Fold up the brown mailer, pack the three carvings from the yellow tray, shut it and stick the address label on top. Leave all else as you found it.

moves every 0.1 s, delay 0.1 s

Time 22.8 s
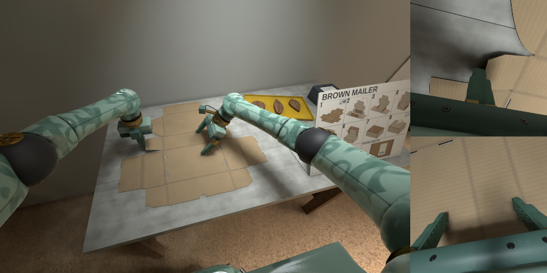C549 R495639356443581487478500598110e569580307 L439634351499600500597501523000e424560283 E486549

L514484504502500497500
L518484505504500495500e491488500
L524486507509500490500e480490497
L530489509513501485500e472496491
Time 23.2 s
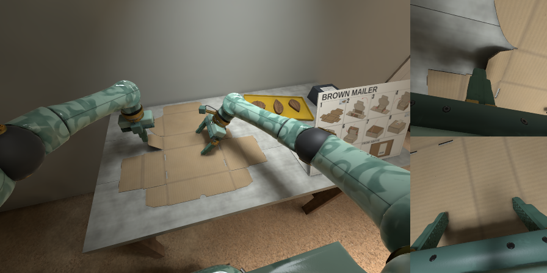C549 R495639356443581487478500598110e569580307 L444626353503600504597496523000e422556284 E486549

L531497509516502482500
L530502508517503482500
L529509507514503485500
L528515507510503490500
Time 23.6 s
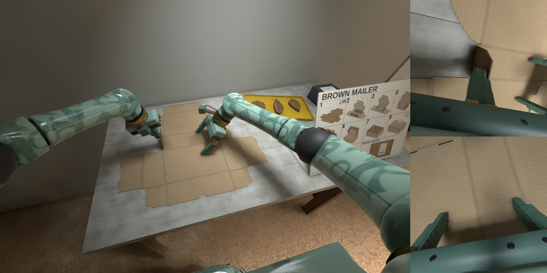C549 R495639356443581487478500598110e569580307 L457626356527593526593468516000e411557279 E486549

L528518507505502494500
L527518507
L523519506
L518520504
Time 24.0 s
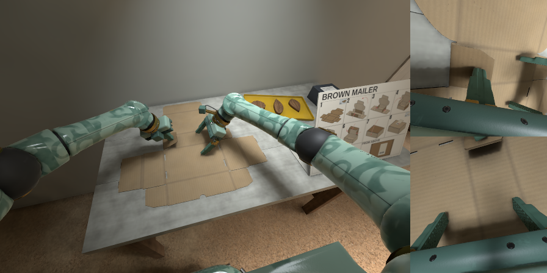C549 R495639356443581487478500598110e569580307 L469633358535588531591460511000e416564279 E486549

L510513503
L504505500500500501510
L507496492496499503508
L510486481492499506516
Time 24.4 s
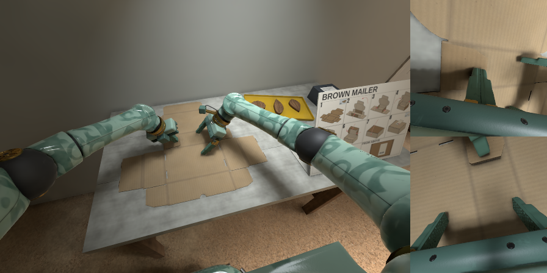C549 R495639356443581487478500598110e569580307 L473635359534589531591461512009e421567280 E486549

L510480472491503509500e494474506
L509479468492508511515
L511489468495517511500
L512499469498527510521
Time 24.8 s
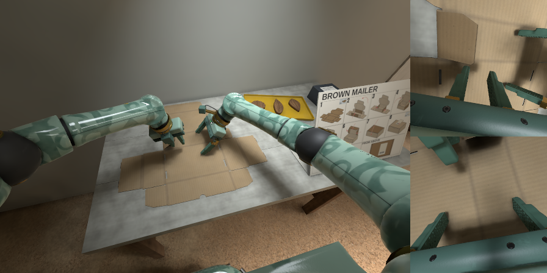C549 R495639356443581487478500598110e569580307 L477628346522596519597476508031e419557282 E486549

L513504467499536509500
L515505463500541510521
L516506461500543510500
L516506461500543511520
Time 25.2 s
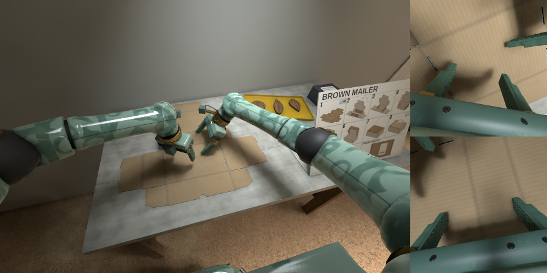C549 R495639356443581487478500598110e569580307 L483629331515598509589490456073e419556282 E486549

L515506462500543511500
L514505464501541510513
L512504469500535508500
L510505476500528507504
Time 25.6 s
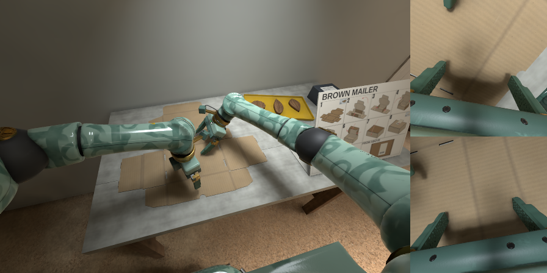C549 R495639356443581487478500598110e569580307 L489632314504600505546502411106e422557283 E486549

L506511485500518505500
L503515491500509503500
L501513497499504501500
L501510499
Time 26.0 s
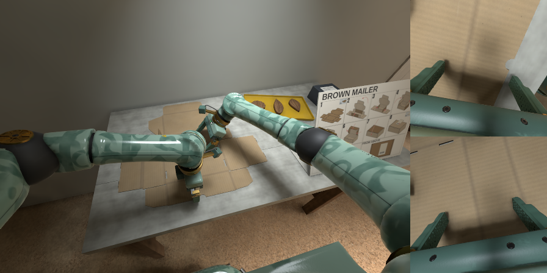C549 R495639356443581487478500598110e569580307 L492636308499600505524505403110e426559284 E486549

L500507501500500500500
L500506500
L500504500
hold
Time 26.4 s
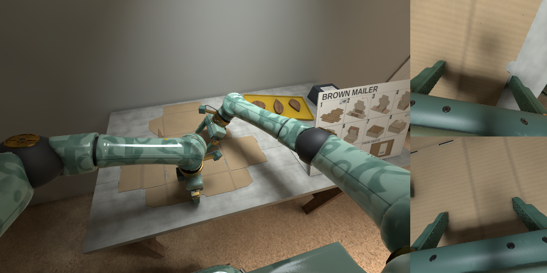C549 R495639356443581487478500598110e569580307 L492639308499600504523504403110e427561284 E486549

hold
R501511499 L499503504
R501512498 L499503507
L498502510
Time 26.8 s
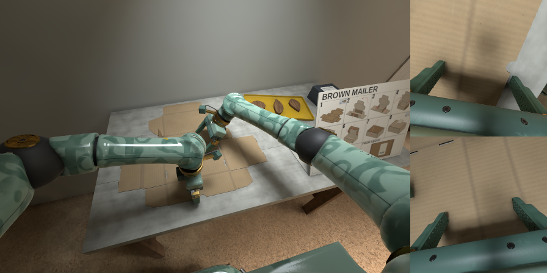C549 R495639356443581487478500598110e569580307 L492639309499600503523503403110e427561284 E486549

L498502511
L498502509
L498501509
L498497509
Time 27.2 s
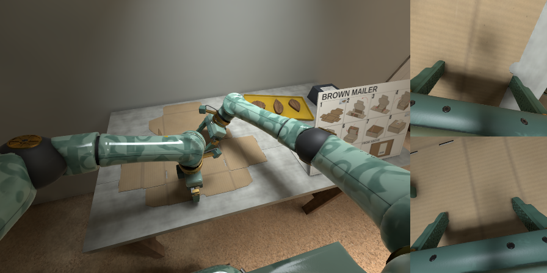C549 R495639356443581487478500598109e569580307 L492639310499600502522502403110e428562284 E486549

L498492509
L498488509
R500512498 L498485510e498486503
L498484511
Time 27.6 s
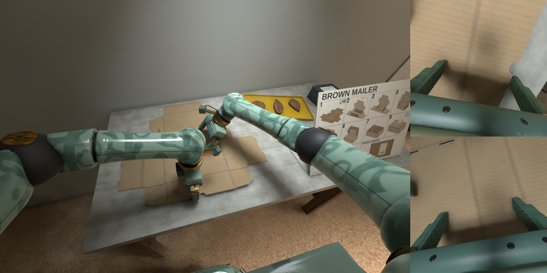C549 R495639356443581487478500598110e569580307 L492636310499600502522502403110e427560284 E486549

L498484512
L498484513
L498487512
L500496503
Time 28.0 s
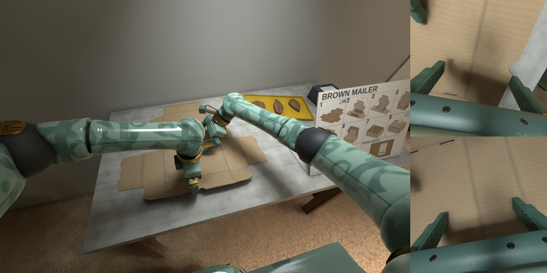C549 R495639356443581487478500598109e569580307 L491629313499600502522503403110e427555285 E486549

L503506489
R500512498502499499500 L503513485
L503518489
L501521495
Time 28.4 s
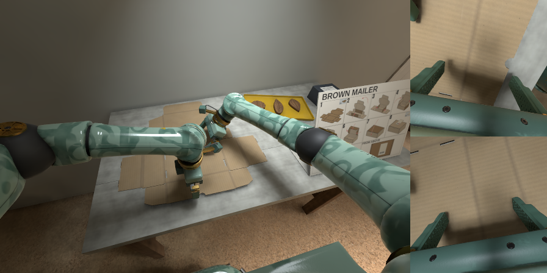C549 R495639356443581487478500598110e569580307 L492632309499600504523505403110e426555285 E486549

L500520500
L499512501
L500504500
hold
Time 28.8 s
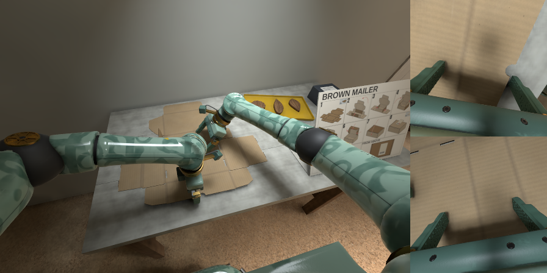C549 R495639356443581487478500598110e569580307 L492639308499600504523504403110e427560284 E486549

hold
L498500507
L497499512500501500500
L497490512
L497480513
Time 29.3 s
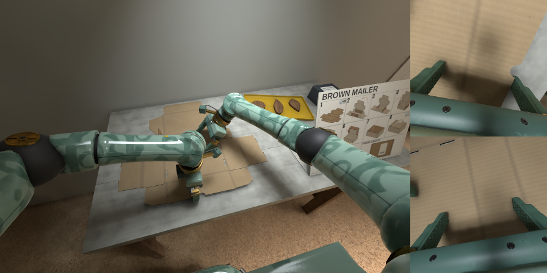C549 R495639356443581487478500598110e569580307 L492638311499600503522503403110e428560284 E486549

L495474519
L494474524
L493477530
L492482533
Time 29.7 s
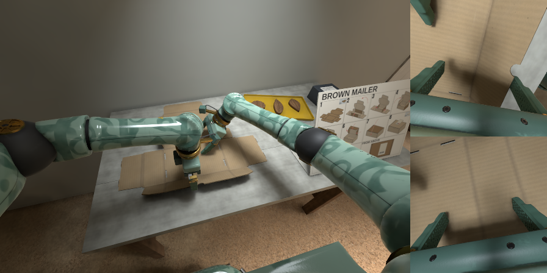C549 R495639356443581487478500598109e569580307 L490627317499600502522502402110e427554285 E486549

L491489535
L491495536
L491503536
L491510534
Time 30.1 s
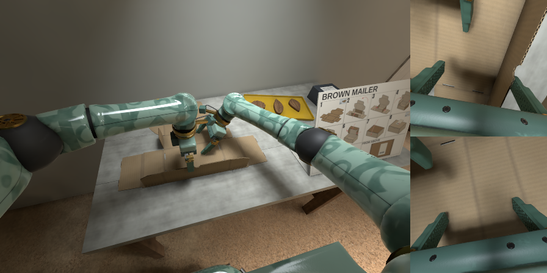C549 R495639356443581487478500598109e569580307 L487623331499600503522503403110e430552286 E486549

L492517530
L493520525
L496514515
hold
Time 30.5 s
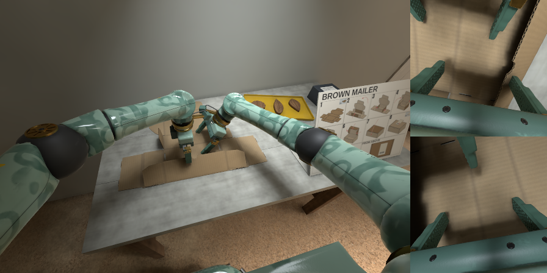C549 R495639356443581487478500598109e569580307 L485628342500600502522502402110e438557286 E486549

hold
L498504506
hold
L498503505
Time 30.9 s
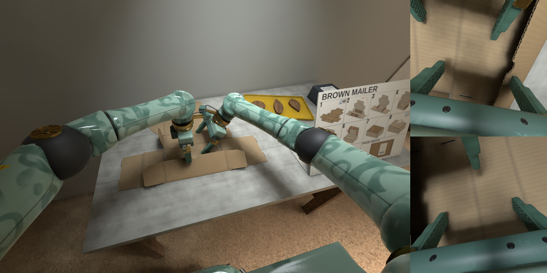C549 R495639356443581487478500598109e569580307 L485629342500600502522502402110e440558286 E486549

hold
hold
hold
hold
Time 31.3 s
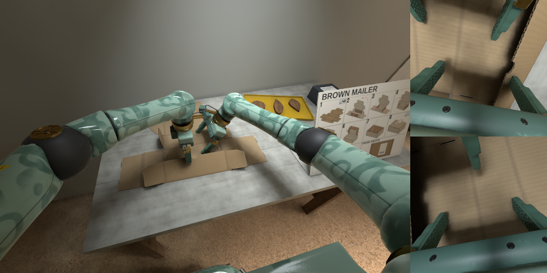C549 R495639356443581487478500598109e569580307 L484629342500600503522503402110e439558286 E486549

hold
hold
hold
L493492493502499501490
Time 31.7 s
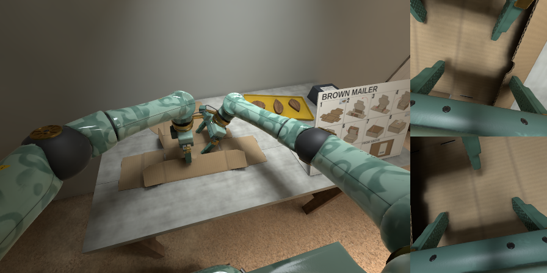C549 R495639356443581487478500598109e569580307 L484629342500600503522503402110e439558286 E486549

L487482481502499501477
L482477473
L482476469501500500482e458477494
L482479463502500498500
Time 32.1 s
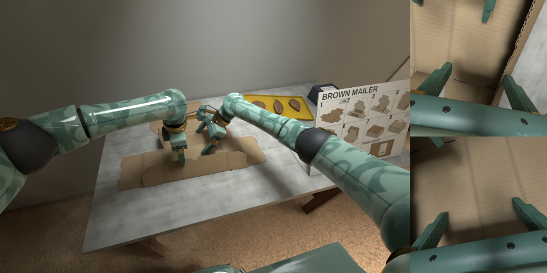C549 R495639356443581487478500598110e569580307 L479621333499600505523505403073e427553285 E486549

L481485458504500495480
L481491454506500493500
L481495452506500492481
L481497451506500492500
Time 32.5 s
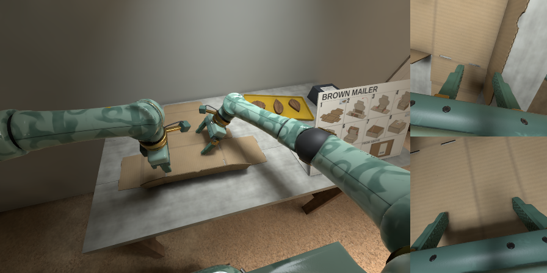C549 R495639356443581487478500598110e569580307 L471616315507599513524511403034e405547278 E486549

L482499451507500492483
L483504454507499492500
L486511461506499493500
L493523479504500496500
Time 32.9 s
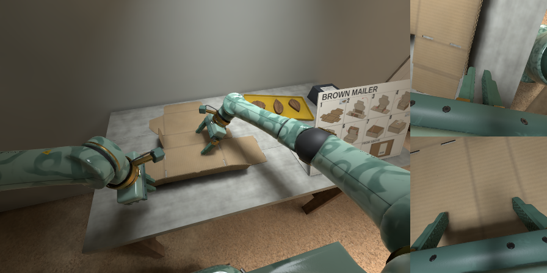C549 R495639356443581487478500598110e569580307 L463616295518595525526519406013e386550262 E486549

L498532496502500499517
L494533508502499501500
L488528515502499501538
L487519522
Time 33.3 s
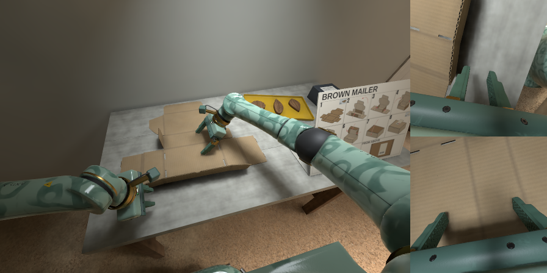C549 R495639356443581487478500598110e569580307 L460629294519594529527523407045e383560255 E486549

L493509528498501499529
L505503528493501499500
L519495525489502498506
L532491518486504497500
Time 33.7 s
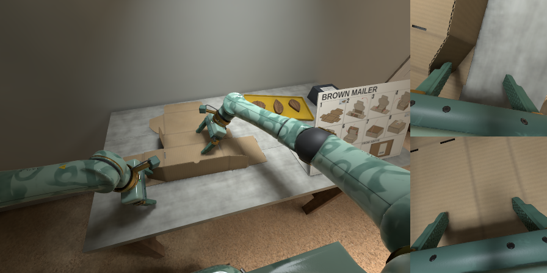C549 R496638357443581487478500598109e569580308 L459632305520595524527518405095e385560258 E486549

L544488513485507495483
L546490508490507495500
L541494507496505497460
L524496506499503498466
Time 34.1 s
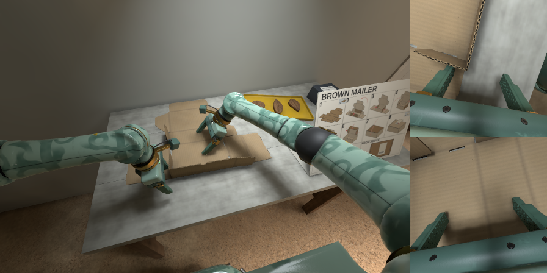C549 R495639356444581486477500597110e569580307 L474627308524597507524501403063e396557270 E486549

L511498510500502499460
L504500512500501499467
L502501512
L503502507
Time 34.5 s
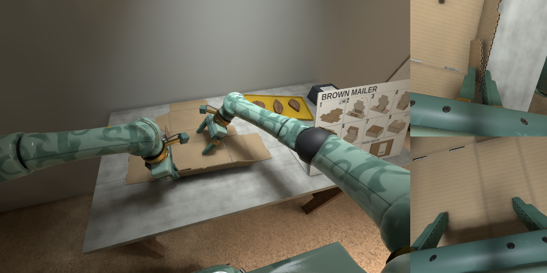C549 R496639356444582486477500597110e569580307 L478626313525597507523501403012e402557275 E486549

L502500503499501500506
L500489500
L496476500
L494469500
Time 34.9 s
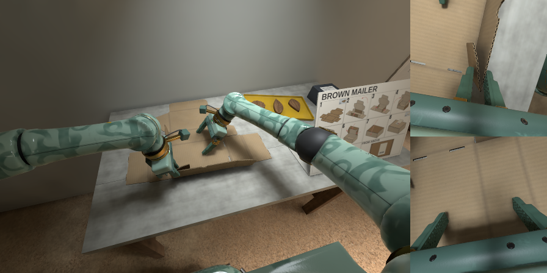C549 R495639356444581486477500597110e569580307 L478623314525597506522500402018e403556275 E486549

L494471502
L497483514
L500498527499500501507
L504514530498500506500
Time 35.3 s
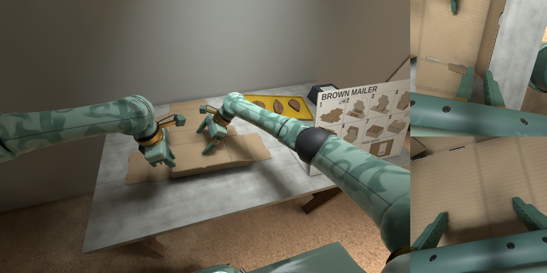C549 R496639356444582486477500597110e569580307 L477613318525597506522500402020e401549276 E486549

L507526527497500512519
L510533521497500516500
L510535515497500516532
L507531511499500511500
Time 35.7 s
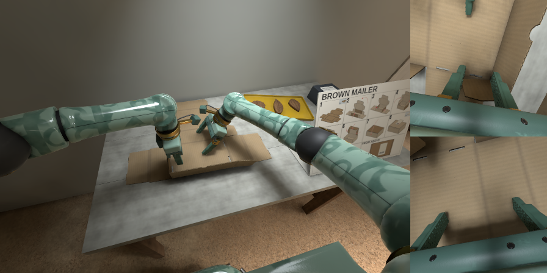C549 R496639356444581486477500597110e569580307 L480624328507600501521499402059e418552283 E486549

L504525508500500505516
L502524505
L501523504
L500517503
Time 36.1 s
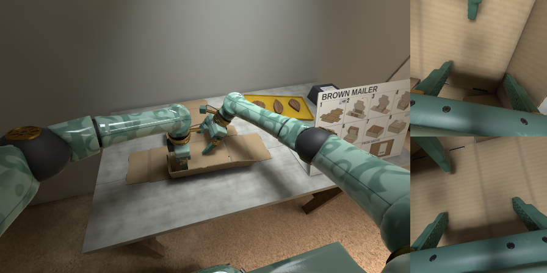C549 R496639356444582486477500597110e569580307 L482635331500600500522500402090e430558285 E486549

L500511501
L500509500
L500510499
L500510499
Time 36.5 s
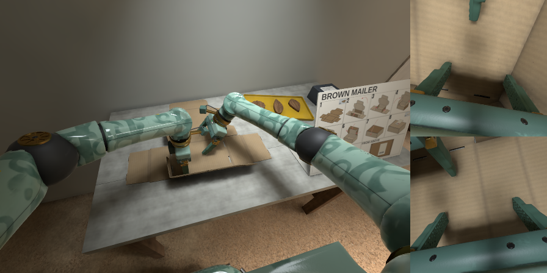C549 R496639356444582486477500597110e569580307 L482638332500600499521500402089e432561285 E486549

hold
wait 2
R497510498502501500486
R504499497
R514485496502501499476
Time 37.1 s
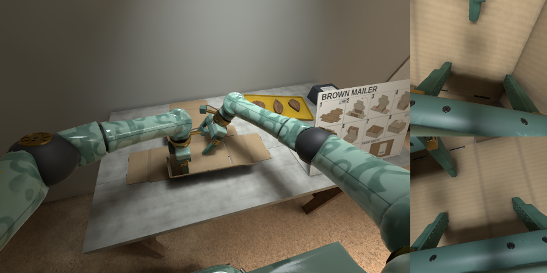C549 R495639356444581486477501597100e569580307 L483639332500600500522500402089e432561285 E486549

R522470493502501499500e538487498
R528465485502500497477e544482497
R532470474502500494500e546481492 Le502501500
R535475465501501491477
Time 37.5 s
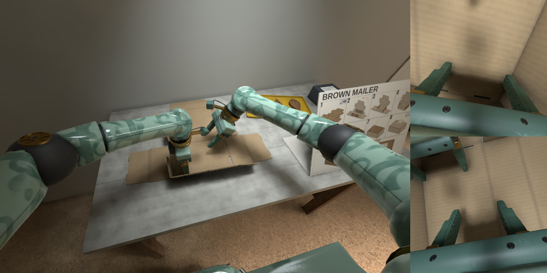C549 R504628351446583489478499597053e584575306 L483639332500600500521500402089e432561284 E486549

R537477461501501489500
R537480459502500488486
R534484458504501490500
R532489456505502491500
